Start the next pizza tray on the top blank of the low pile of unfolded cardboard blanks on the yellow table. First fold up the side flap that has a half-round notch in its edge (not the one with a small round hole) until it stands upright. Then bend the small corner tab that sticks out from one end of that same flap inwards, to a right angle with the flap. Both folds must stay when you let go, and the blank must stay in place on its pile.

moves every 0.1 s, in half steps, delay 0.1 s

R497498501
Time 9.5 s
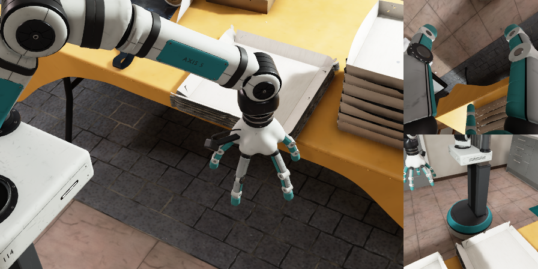C545 R525760481500600500551500586158t500410647i585472647m553573647r447573647l415472647e437649464

R493502514
R488510535501504498500
R482518561503506499500
R475524582504506501500
R472528593503508499500
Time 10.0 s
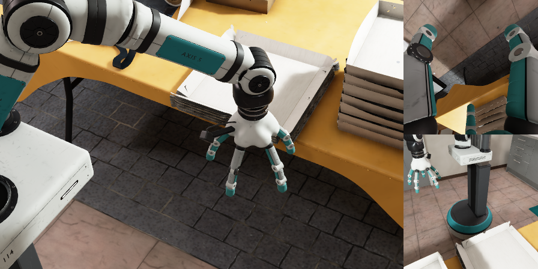C545 R522764491500600501553499584158t500410647i585472647m553573647r447573647l415472647e437649467

R473530596503508499500
R473530596506508499500
R473528596506510499500
R471528594504508501500
R471528594504508501500
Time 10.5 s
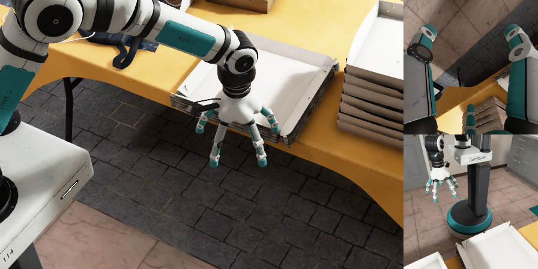C545 R515772519500600504561497579158t500410647i585472647m553573647r447573647l415472647e438653477

R474530594506508499500
R474528594506508499500
R471528594506508499500
R473528596506508499500
R474530594504508501500
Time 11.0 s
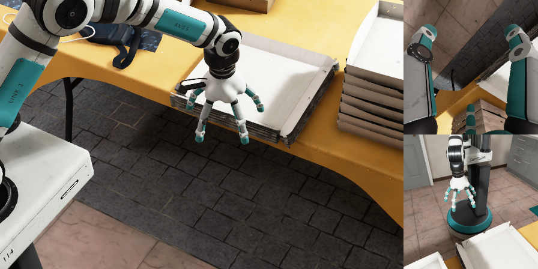C545 R508781546501600508567494574158t500410647i585472647m553573647r447573647l415472647e439659490

R474530594504508501500
R473530596506508499500
R473528596506508499500
R474528594506508499500
R474528594506508499500
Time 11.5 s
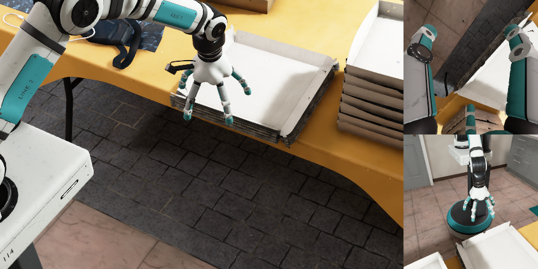C545 R501791575502599511573491568158t500410647i585472647m553573647r447573647l415472647e440672507

R472530593506508499500
R472530593504508501500
R478524582503508499500
R482518561504506498500
R489510534
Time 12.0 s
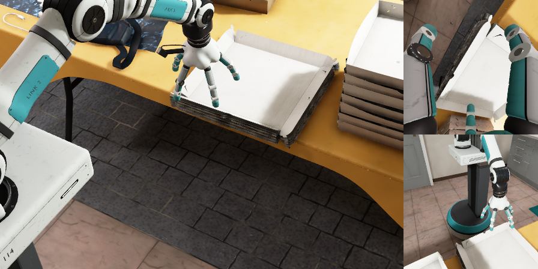C545 R495798598503599513578490562158t500410647i585472647m553573647r447573647l415472647e439684518

R495502511
hold
hold
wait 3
R499496497
hold
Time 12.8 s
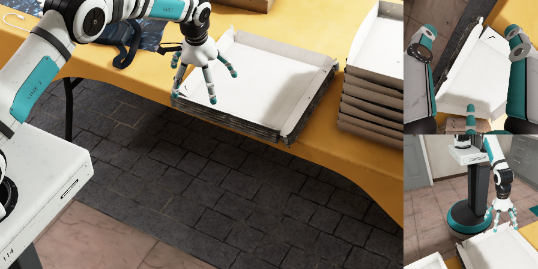C545 R494799601503599514578488562158t500410647i585472647m553573647r447573647l415472647e438687520

hold
R499502497
R505528503500504500500
R510556510500508500500
R509576508500506500500
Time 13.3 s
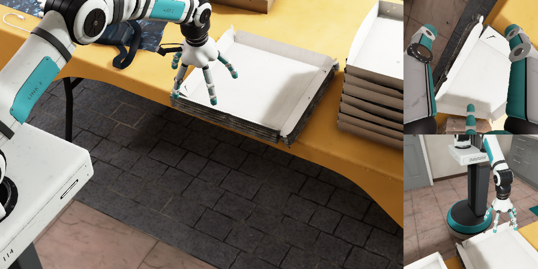C545 R494801601503599514579488561158t500410647i585472647m553573647r447573647l415472647e439689520

R506580502501504498500
R502568497499504497500
R499548497501502496500
R497526498501498496500
R499506494500498500500
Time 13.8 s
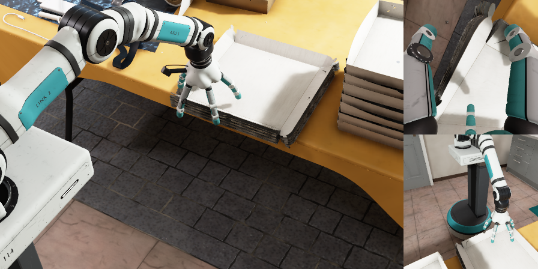C545 R496821602505599514581488558158t500410647i586472646m553573647r447573647l415472647e441704524

R505486489503494509500
R514470483505486518500i498500501
R521470473504476515500
R525482464503468509500
R529494462501466506500
